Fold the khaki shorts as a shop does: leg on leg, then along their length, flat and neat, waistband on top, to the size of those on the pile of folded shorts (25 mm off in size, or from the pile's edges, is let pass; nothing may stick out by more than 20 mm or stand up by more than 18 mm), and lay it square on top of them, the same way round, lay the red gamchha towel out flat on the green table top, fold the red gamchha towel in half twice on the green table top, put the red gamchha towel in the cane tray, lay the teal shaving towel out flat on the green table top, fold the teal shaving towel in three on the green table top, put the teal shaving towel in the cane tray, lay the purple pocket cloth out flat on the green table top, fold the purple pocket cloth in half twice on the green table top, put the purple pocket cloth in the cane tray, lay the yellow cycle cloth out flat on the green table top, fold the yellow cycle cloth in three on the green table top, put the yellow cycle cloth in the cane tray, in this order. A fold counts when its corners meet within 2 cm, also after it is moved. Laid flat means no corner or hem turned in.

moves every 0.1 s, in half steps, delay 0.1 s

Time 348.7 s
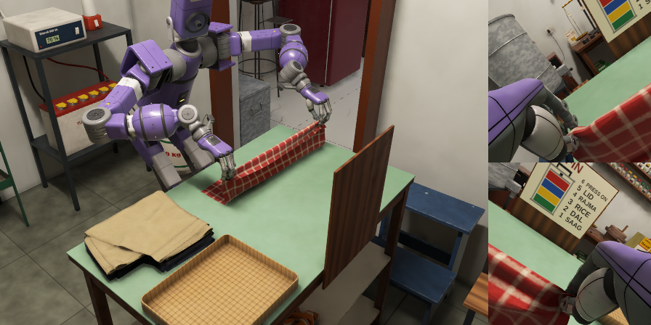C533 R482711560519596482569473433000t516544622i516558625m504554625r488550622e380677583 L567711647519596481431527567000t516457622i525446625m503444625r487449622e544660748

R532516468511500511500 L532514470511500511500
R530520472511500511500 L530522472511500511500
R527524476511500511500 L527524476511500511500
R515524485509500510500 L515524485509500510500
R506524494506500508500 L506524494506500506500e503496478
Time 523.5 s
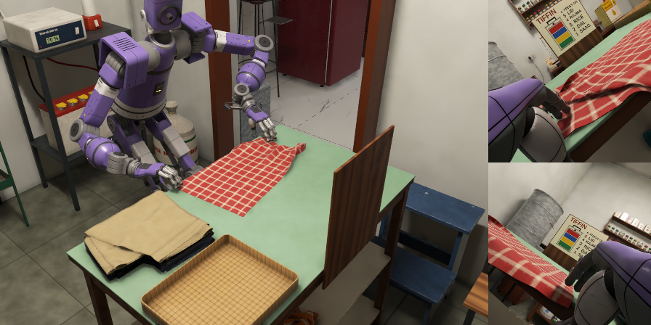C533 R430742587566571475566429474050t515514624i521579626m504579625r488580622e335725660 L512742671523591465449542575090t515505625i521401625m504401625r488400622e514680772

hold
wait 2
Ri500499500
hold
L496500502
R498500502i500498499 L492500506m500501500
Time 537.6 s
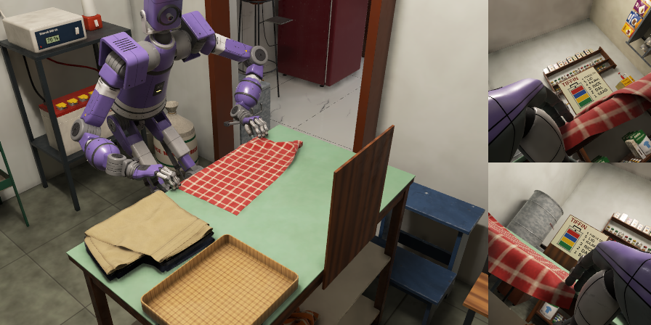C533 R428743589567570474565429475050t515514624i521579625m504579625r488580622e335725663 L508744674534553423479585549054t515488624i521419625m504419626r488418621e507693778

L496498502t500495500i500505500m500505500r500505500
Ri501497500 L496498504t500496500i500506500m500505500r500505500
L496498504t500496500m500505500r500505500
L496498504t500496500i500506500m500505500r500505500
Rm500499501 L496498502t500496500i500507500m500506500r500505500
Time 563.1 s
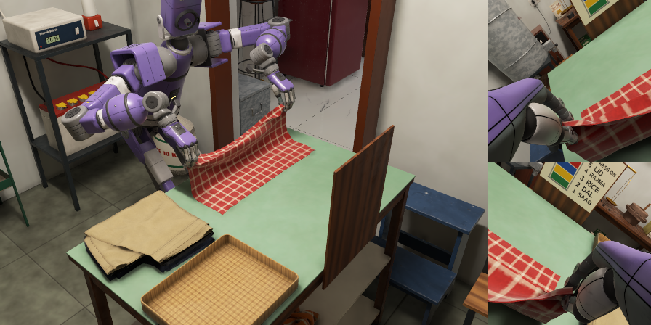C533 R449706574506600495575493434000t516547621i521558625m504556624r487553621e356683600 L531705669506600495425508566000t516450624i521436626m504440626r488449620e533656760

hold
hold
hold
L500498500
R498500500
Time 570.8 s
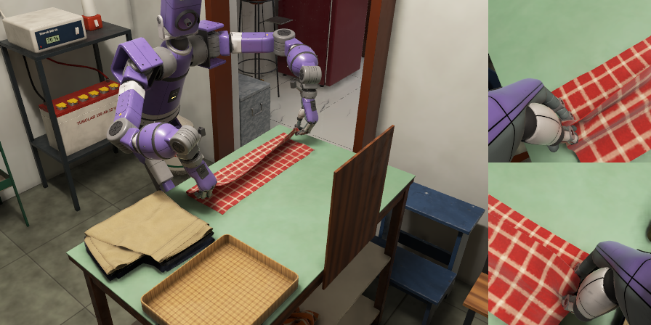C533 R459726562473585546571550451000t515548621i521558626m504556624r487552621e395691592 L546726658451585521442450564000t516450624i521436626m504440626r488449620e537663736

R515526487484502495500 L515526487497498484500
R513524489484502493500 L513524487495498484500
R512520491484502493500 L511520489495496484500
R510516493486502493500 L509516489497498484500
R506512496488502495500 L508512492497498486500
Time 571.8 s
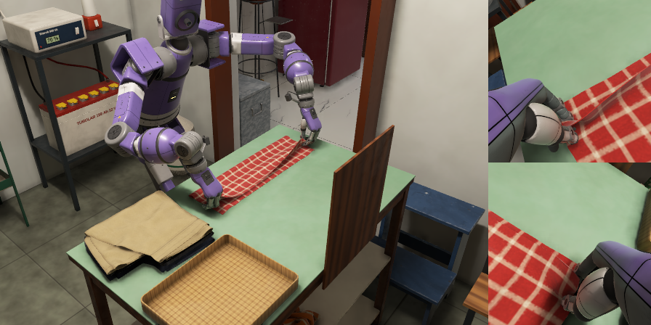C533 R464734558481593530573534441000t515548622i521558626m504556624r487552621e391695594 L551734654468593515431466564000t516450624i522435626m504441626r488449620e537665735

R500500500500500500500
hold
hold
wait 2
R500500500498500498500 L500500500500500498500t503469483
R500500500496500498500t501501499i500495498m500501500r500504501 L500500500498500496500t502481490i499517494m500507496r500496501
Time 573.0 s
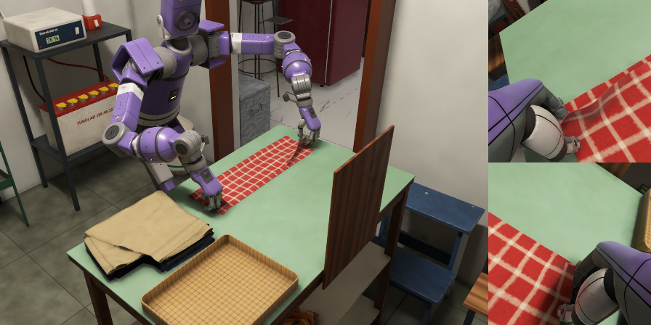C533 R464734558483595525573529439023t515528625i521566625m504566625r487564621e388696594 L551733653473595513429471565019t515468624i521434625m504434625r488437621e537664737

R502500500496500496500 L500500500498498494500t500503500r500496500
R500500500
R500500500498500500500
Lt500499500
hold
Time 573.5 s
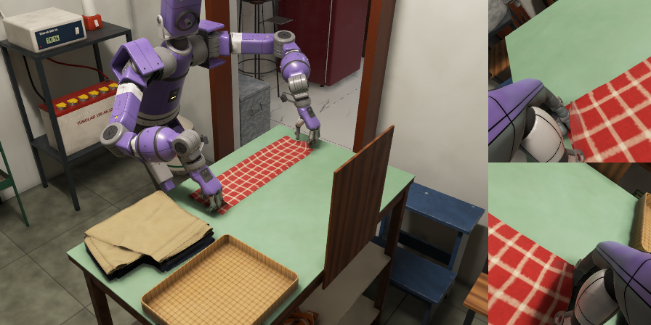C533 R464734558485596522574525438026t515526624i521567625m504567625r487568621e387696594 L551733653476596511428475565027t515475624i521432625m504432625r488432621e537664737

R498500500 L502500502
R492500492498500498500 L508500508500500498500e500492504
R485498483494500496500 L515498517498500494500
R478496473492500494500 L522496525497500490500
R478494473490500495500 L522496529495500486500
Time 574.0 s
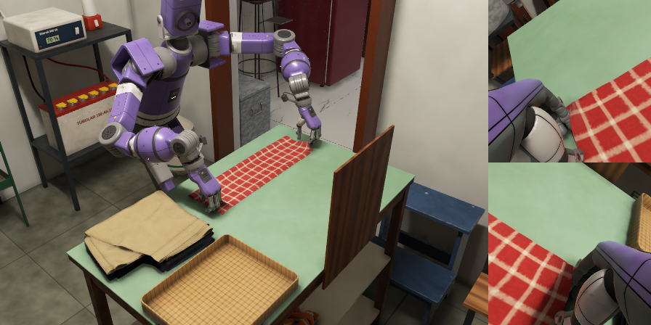C533 R462734556486597519574523437026t515526624i521567625m504567625r487568621e384696594 L553733655479597510427477565027t515474624i521432625m504432625r488432621e537663741

R483492481488502493500 L517492521495500486500
R490486493487502491500 L509486513493500486500
R492476498487500491500 L502474508493500486500
R494466502487500491500 L498464508493500486500
R494456504487500491500 L496456508493500486500
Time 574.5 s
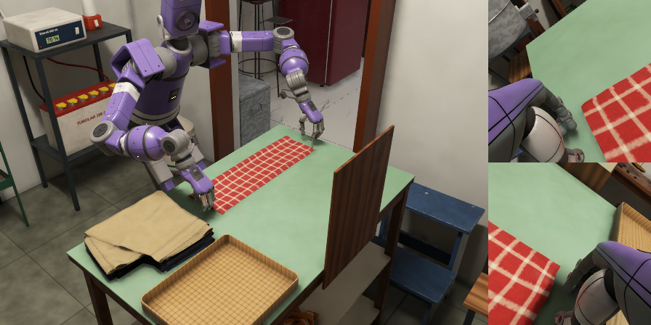C533 R459730552494599508575510435026t515526624i521567625m504567625r487568621e377694595 L556729660491599505425490566027t515474624i521432625m504432625r488432621e536662748

R494452506489500491500 L496452508493500488500
R494454506492500492500 L496454506493500490500
R494464504494500494500 L494464504496500492500e497484512
L496482502
R500494500
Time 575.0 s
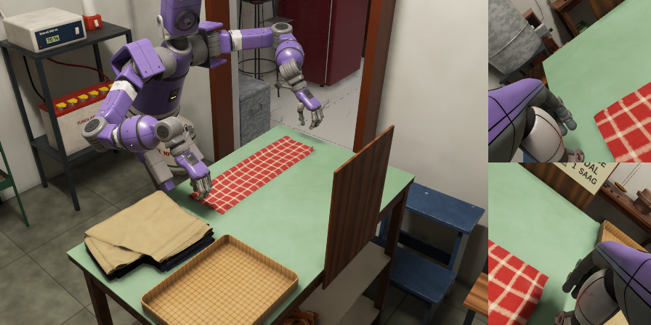C533 R458719553500600500576500434026t515526624i521567625m504567625r487568621e372690595 L556718661500600500425500566027t515474624i521432625m504432625r488432621e535659753

hold
R500500500
L500500500500498500500
R500500504500494500500 L494500496500494498500
R504500508500484502500 L487500491498488494500
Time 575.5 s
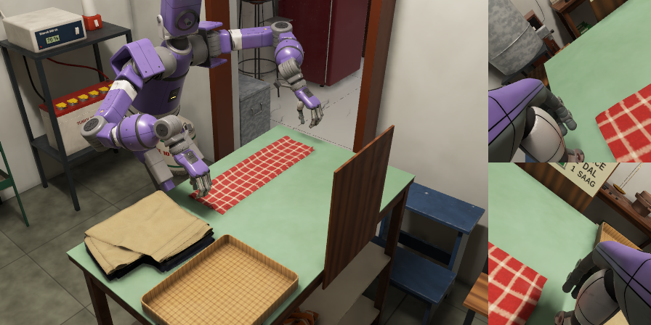C533 R458719553500600500576500435026t515526624i521567625m504567625r487568621e372690595 L556718661500600500424500565027t515474624i521432625m504432625r488432621e535659752

R507500512500474502500 L481502485495482490500
R509502515500468502500 L477502483495476486500
R509502517500464502500 L473504480495472484500
R511504517500462502500 L473504480495472484500
R509504515500464502500 L475506481495472486500
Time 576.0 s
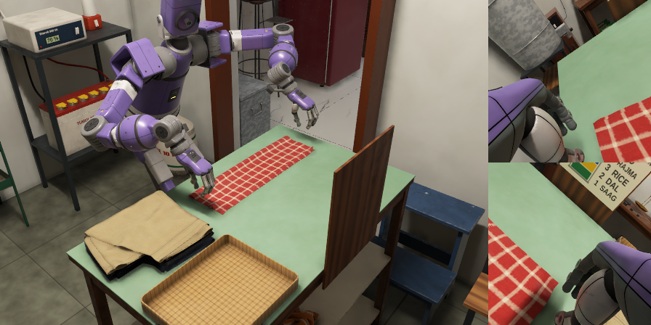C533 R460719557498600500590501456026t515526624i521567625m504567625r487568621e373690595 L551719657511599497414511549027t515474624i521432625m504432625r488432621e536661743

R509504515500464502500 L477506483495472486500e503502442
R509506517502462504500e516500495 L477506483497470484500
R511508515502464504500 L479506483497472484500
R511506513500464502500 L479506481495472484500
R509510515500464502500 L481512485495472486500
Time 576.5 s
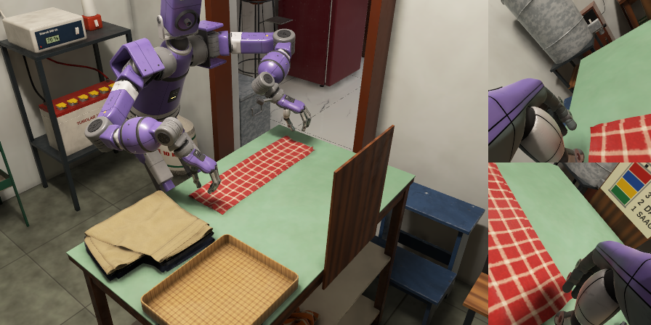C533 R462721561496600499599504488026t515526624i521567625m504567625r487568621e377691594 L545720652525597497406525525027t515474624i521432625m504432625r488432621e536663727

R509508515500462502500 L481510485495472486500
R509510512500464502500 L483510485497472486500
R509510512502464504500 L485512485497472484500
R509510512500464504500 L485514485497472484500e480516437
R511514513500464504500 L485514487497472486500e476506435
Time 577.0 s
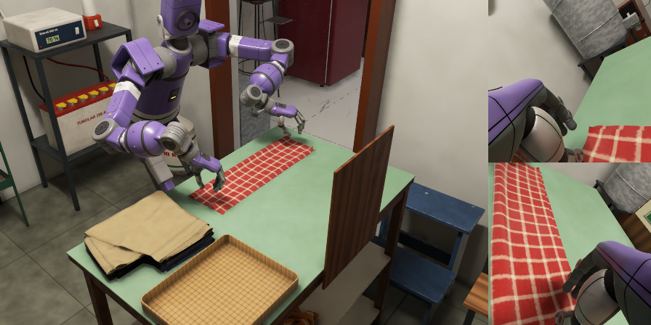C533 R464723564494600499598506520026t515526624i521567625m504567625r487568621e384692593 L541723649538593501407538500027t515474624i521432625m504432625r488432621e532668711

R511516511500464502500 L485514485499472490500e472484430
R511520511498464502500 L487518485501472490500e466472426
R509526512498462502500 L489522485503472490500e459474422
R509532510498462504500 L491530488503472490500e458488430
R506538508498466504500 L494534492502474492500e460502442
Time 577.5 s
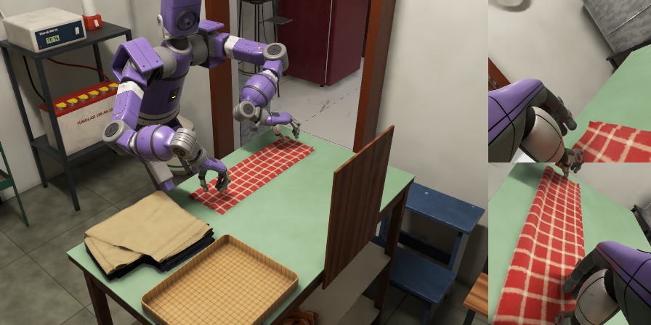C533 R467728567493600495585509551026t515526624i521567625m504567625r487568621e393694593 L538727646545588512415547478027t515474624i521432625m504432625r488432621e523664693

R504538504498478502500 L498534496502482494500e472514464
R500536502 L498534498
R500524502500498500500 L498524500
hold
hold
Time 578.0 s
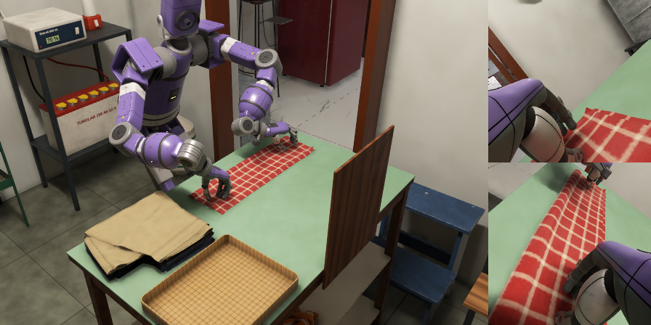C533 R467736568492599493577510562026t515526624i521567625m504567625r487568621e395695594 L538734645547586518419550469025t515472624i521432625m504432625r488432621e519668687

Lt500502501
R498502500 L504502500t500503501
R496502504500504500500 L512502493500504500500
R493502512500510500500m499501500 L519502487500510500500
R489502521500518500500i500501500 L531504478500518500500t501504501
R485502525500522502500i500502501 L538504472500522500500
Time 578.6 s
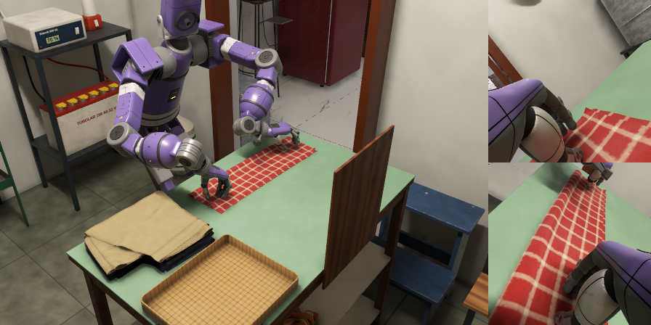C533 R466736570492600494581510557026t515526624i521566625m504567625r487568621e391696594 L541734642548586515417550474025t514472624i521432625m504432625r488432621e519667688

R486502529500524502500m500501500 L544502469500524500500t502505501
R488502529500524500500 L544502467500524500500
R488502531500524500500 L544504465500526500500t502505501
R490502533502524500500i501502500 L542504463500526500500t502505501e511506515
R494504534502524500500m500499500 L542504461500524500500e511516517
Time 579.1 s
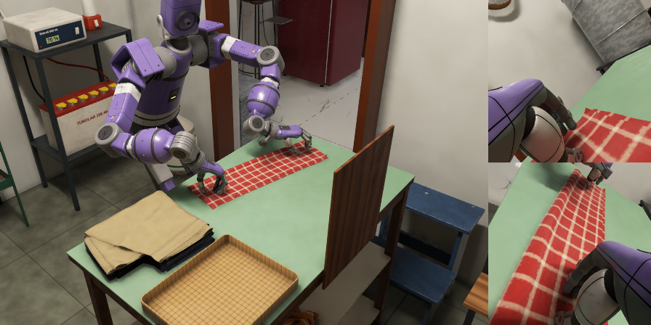C533 R463736578491599496592510539027t515526624i521567626m504568625r487568621e380697596 L552734633550587505414550492026t514473624i521432625m504432625r488432621e521665691

R496504534500524500500 L540504460500524500500t502505501e511522517
R496502534500524500500 L538504460500526500500e511522517
R498502536500524500500 L538506460500526500500t502505501e509522517
R500502536502524500500 L536504460500526500500e507516514
R502502538502524502500i500502501 L534506458500526498500e502516506
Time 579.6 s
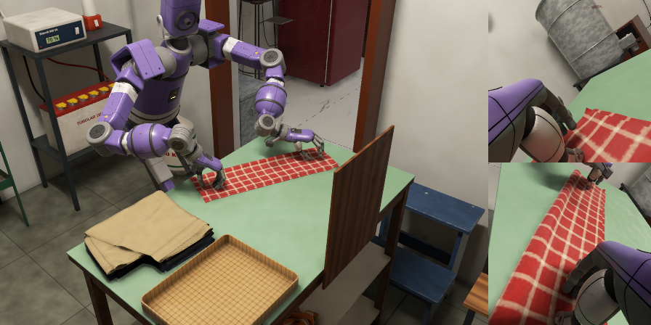C533 R462736587491600498598510519026t515526624i521567625m504567625r487568621e373697598 L561734622549587494414550510027t515474625i521432625m504432625r488432621e523670694

R504502538500524502500i500502501 L532506458498524498500e502520508
R506502538500522500500 L528506458498524500500
R506504530500518500500 L522506467500520500500
R505502522500514500500 L517506475500516500500
R503502514 L509506485
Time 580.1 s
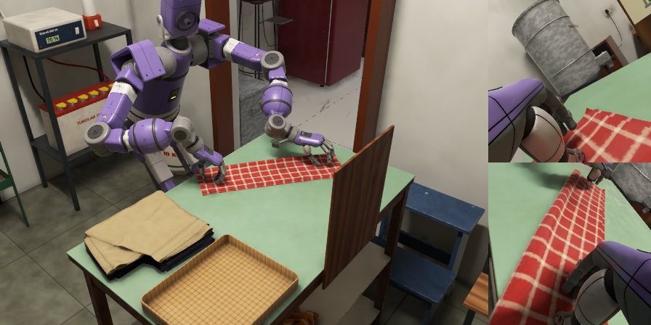C533 R464736595490600499600510501026t515526624i521567626m504567625r487568621e372698599 L567734613548587485417550525027t515474625i521432625m504432625r488432621e523672695

L504506494
Ri500502500
hold
R500504500 L500506500t501504500
R498504502 L496506504 B502500500
R492502506 L492506508 B505500500
R487502511i501501500 L487506511 B509500500
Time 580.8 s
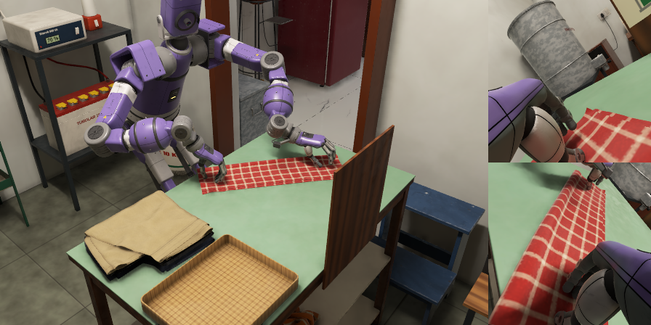C533 R464736596490600500600510500027t515526624i521568625m504567625r487568621e371698599 L567734612547587484417550526027t516474624i521432625m504432625r488432621e524672695

R483504515 L483504513t500504501 B511500500
R481504515 L481504517t500504501 B513500500
R481502517 L481504517t500504501 B513500500
R483502515 L483504515 B512500500
R487502513 L487504513 B510500500
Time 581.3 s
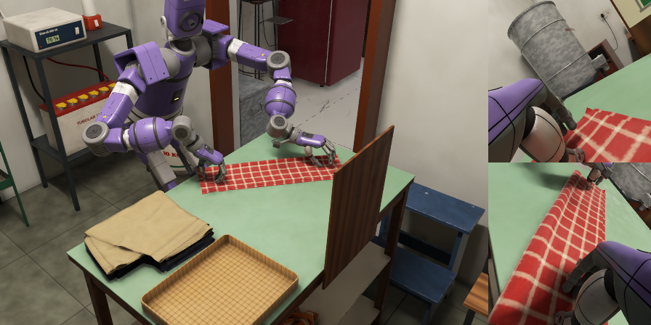C533 R464736596490600499600510500027t515526624i521568625m504567625r487568621e371695595 L567734612547587484417550526027t515474624i521432625m504432625r488432621e531672694

R490502509i500501500 L492504508 B506500499
R496502502 L496506504
Ri500501501
Lt500504501
Ri499500501
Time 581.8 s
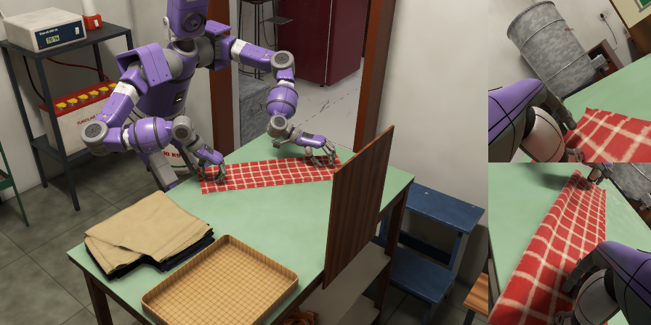C533 R463736596490600500600510500027t515526624i521568625m504567625r487568621e371695595 L567734612547587484417550526026t515473624i521432625m504432625r488432621e533672693

hold
hold
R502502508500504500500 L505502490500504500500
R505502518500510500500 L511502481500510500500
R510502529500516500500i500500499 L516504469500518498500t500505501
R512504537500518502500 L518504463500522498500
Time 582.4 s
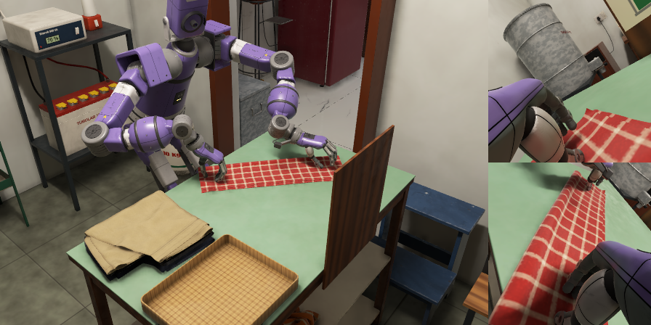C533 R464736599491600500599509493026t515526624i520567626m504567625r487568621e371696595 L569734608547586481419550531027t514474624i521432625m504432625r488432621e532672693

R515504545502520502500i501500500 L517506457500524498500t501504501
R515504547502520502500 L515506457500526498500
R515504547500522502500 L512506459500526498500e493500490
R517504547500522502500i501502500 L510506459500526498500t502503501
R519504549500522502500 L506506460500526498500
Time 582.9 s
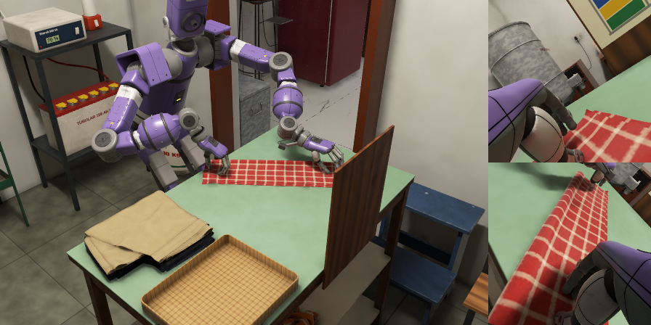C533 R468736611490599503596510475026t515526624i521566625m504567625r487568621e379705597 L572734598543586472428551547028t514475625i521432625m504432625r488432621e531672691

R519504551500522500500 L504508460498526498500
R521504551500522500500i500502501 L500506460498524500500
R521504551500520502500m501501500 L498506462500524500500t502504500
R523504549502520502500 L496506462500526498500
R525504551502522502500 L494506464498526498500
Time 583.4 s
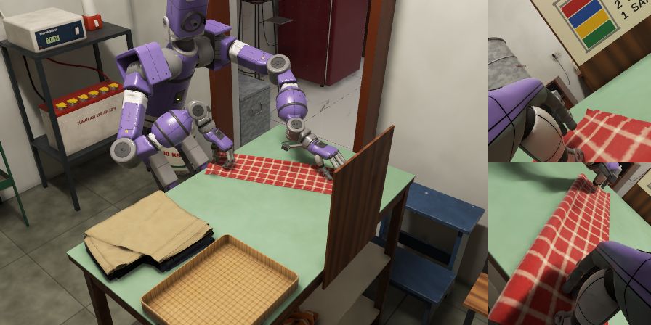C533 R473736624491600504590510457026t515526624i521567625m504567625r487568621e393716603 L572734587536586463440552561027t515474624i521432625m504432625r488432621e529674688

R527504550500522502500 L492506464498526498500
R531504548500522502500i501502501 L490506465498526498500t502503501
R533504546500522502500m499500500 L488506467500526500500
R535504544500520502500e574514526 L486506467500524500500
R539504546500520500500e581472483 L482504467500524500500
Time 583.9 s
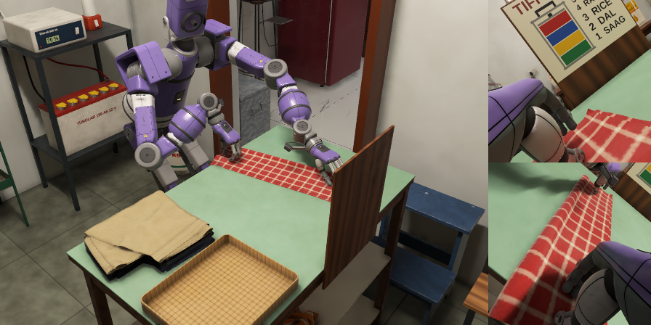C533 R481736636492599506579510440026t515526624i521567626m504567625r487568621e412724611 L569734579528585455455553572027t515474624i521432625m504432625r488432621e525677684

R539504544500520500500e587430449 L482506469498524500500
R530504534500518502500i500502500e579422449 L484504475498522500500
R521504523502514502500e558440470 L489506483500516500500
R511504511e529470486 L493506490t501504500
R504504504 Lt500504500
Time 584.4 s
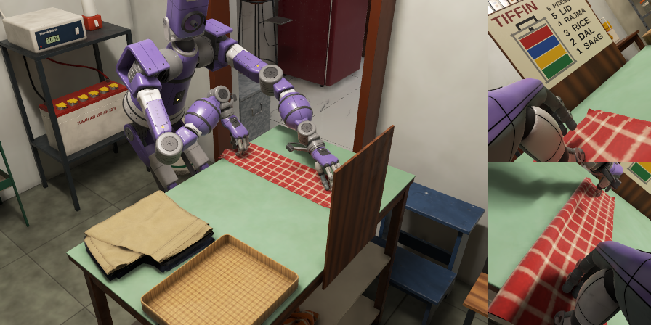C533 R488736644493600507570510429027t515526624i521567625m504567625r487568621e428709602 L565734573521585451466553578026t516473624i521432625m504432625r488432621e520681679

hold
hold
R502488498t500497500i500506500m500503500r500504500e509480489 L498488500t500508501i500496500m500497500r500496500
R504472496500498502500t500491500i500512500m500509500r500509500e519458479 L496472502t500515501i500491500m500491501r500491500
R509462487498492500500t500492500e516442469 L495456510m500492500
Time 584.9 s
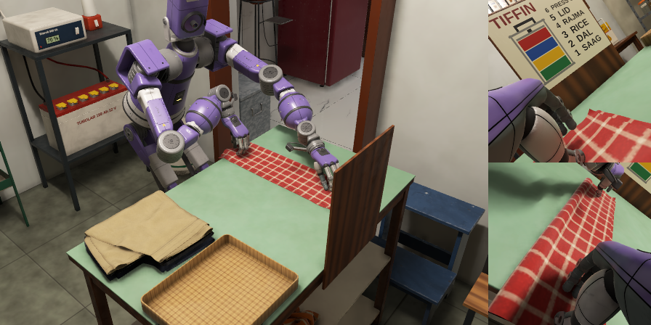C533 R488734643493599507570510430034t515523624i521573625m504571625r487571622e431705600 L565731573521585451467553578037t515480625i521429626m504429625r488428622e522678680

R511462479498486498500i500504500e502438462 L493452520t500504500
R510466465498482496500i500499500e483428453 L492450537502500500500t500498500
R509470451498480494500e463434452 L491454551504500502500
R508476435498480494500e443450457 L492462567e542426564
R508484429498480496500 L493470577504498502500e536436572
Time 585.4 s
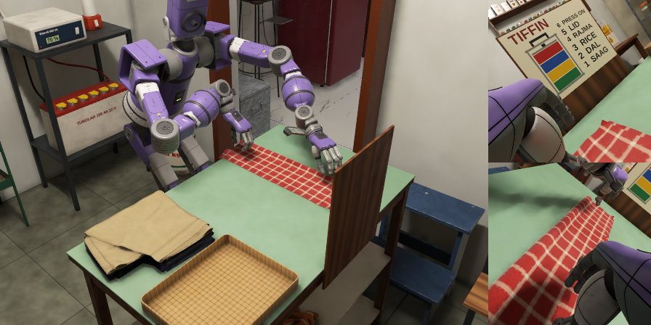C533 R491726633495600504581506441044t515518624i521577625m504576625r487577621e425690589 L563720584521586453466552579045t516484625i521424626m504424625r488423621e533662693

R508490431498484496500 L492478573e530454570
R507494445498488496500 L493488556502500502500t499499499
R502500470 L496500532
R501500488 L501500512
hold
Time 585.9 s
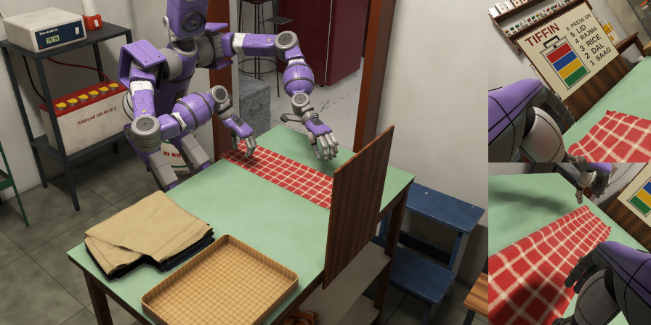C533 R492724622497600502586504449044t515517624i521577625m504576625r487577621e414686585 L562717596520586454465550579044t515483624i521424626m504424625r488423621e538655704

hold
R500500500
hold
B496500500
B484499500
L498498502 B467498500
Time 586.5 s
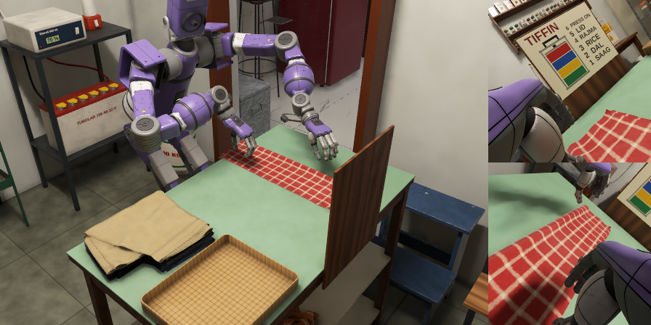C533 R491725623497600503586504448044t515518624i521577625m504576625r487577621e413686587 L561718597520587454465550579044t515483624i521424626m504424625r488423621e536655705

B453497500
B445497500
R498498502 B447497499
B455498499
B469499500
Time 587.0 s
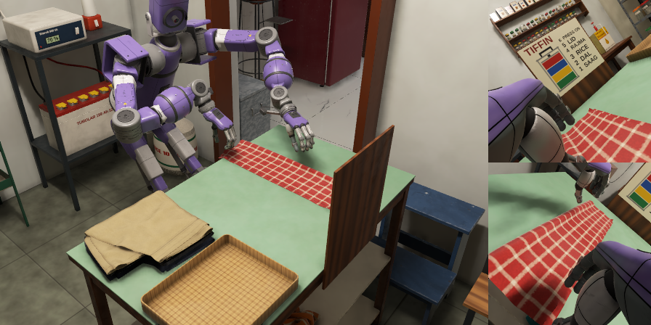C533 R470724639497600502586503448044t515517624i521577625m504576625r487577621e392686602 L540717613520586454465550579044t515483624i521424626m504424625r488423621e516655721

B486499500
hold
hold
hold
hold
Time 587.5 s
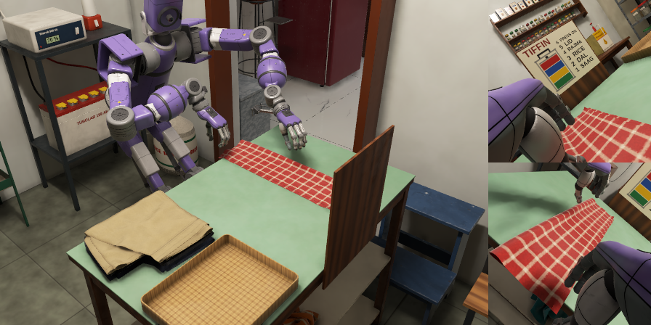C533 R468724641497600502585504448044t515517624i521577625m504576625r487577621e390686604 L538717614520587454465550579044t515483624i521424626m504424625r488423621e514655723

hold
hold
hold
R500500500498498496500 L497500518
R498500500496494492500 L494500540498502500500
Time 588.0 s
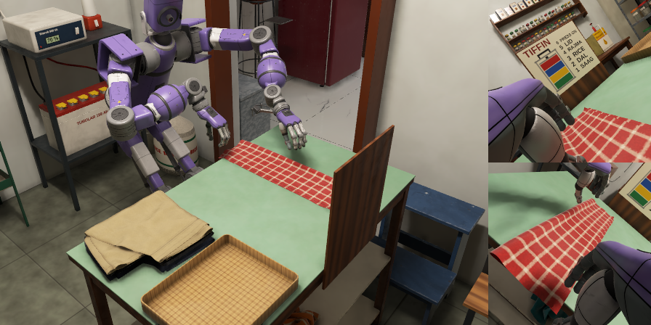C533 R468724641498600502586502449044t515517624i521577625m504576625r487577621e389686604 L537717616520587454465550579044t515483624i521424626m504424625r488423621e514655724

R496500502493490486500 L490500563498504498500
R494500502493488482500 L487504579496506498500
R492502502491488483500 L481502585496506498500
R492502500491488483500 L479504583496504498500e509506590
R494504500491488481500 L473504578496506498500
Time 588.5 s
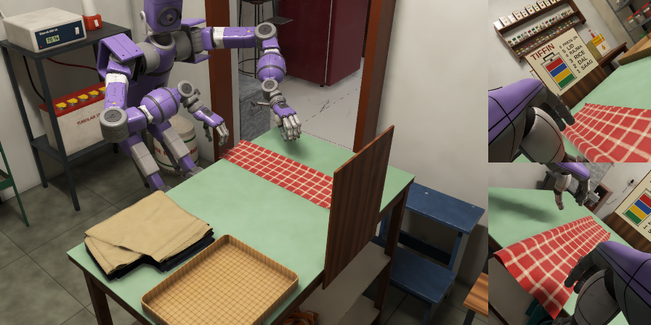C533 R467724641512599495590487458044t515517624i521577625m504576625r487577621e381687604 L533717635520585451469553579044t515483624i521424626m504424625r488423621e518658746

R492504498493488480500 L468506574
R490506501493488482500 L462512568498506500500
R492502498491488481500 L456506563496506500500
R490504499491488479500 L445508559494506498500e492518565
R488508499493488476500 L439508558490506497500e488528565
